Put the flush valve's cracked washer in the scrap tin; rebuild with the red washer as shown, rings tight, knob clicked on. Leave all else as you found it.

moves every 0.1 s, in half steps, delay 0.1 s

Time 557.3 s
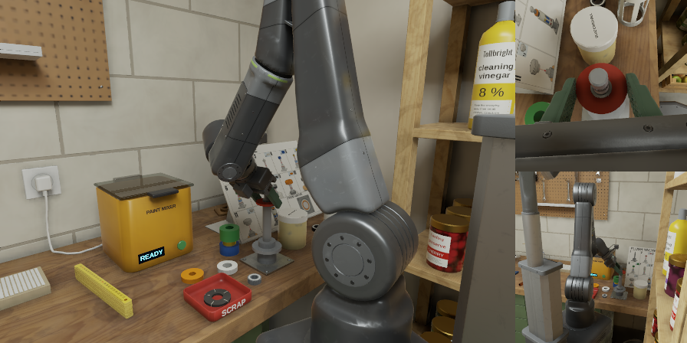C512 R507565444543573553577500436056e516447374

R502558500
R500568500
R500572500
R502568500
R500556502
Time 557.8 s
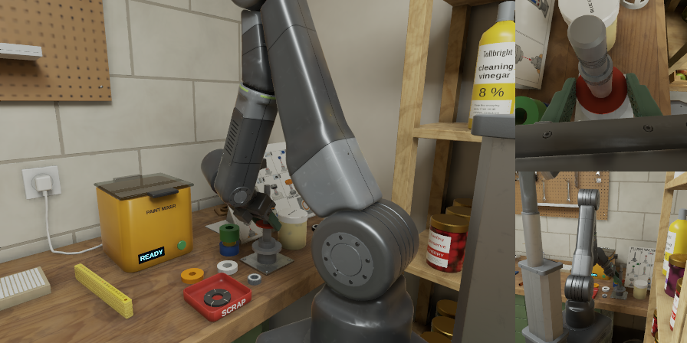C512 R507583444544573553577500436056e502456389

R502540500
R502528500
R502520500
hold
R502504500
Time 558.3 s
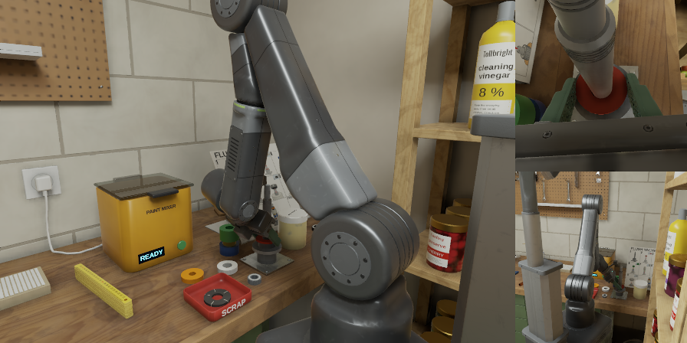C512 R507590444543573553577501436056e497460395

hold
hold
R502500500500500500500
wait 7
R502500500500500500517
hold
hold
hold
hold
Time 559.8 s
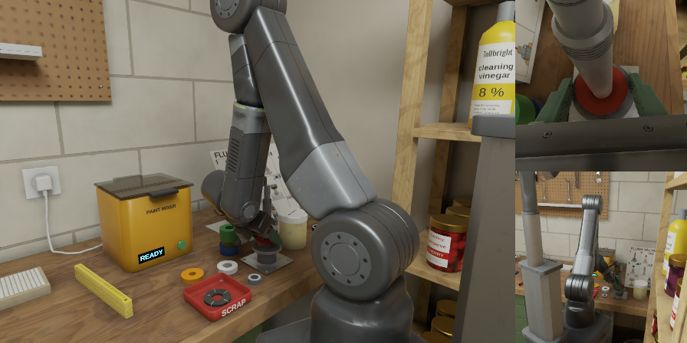C512 R507590444543572554577501436073e497460396

hold
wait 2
R492484487498500500494
R480468474
R467458462
R454460456
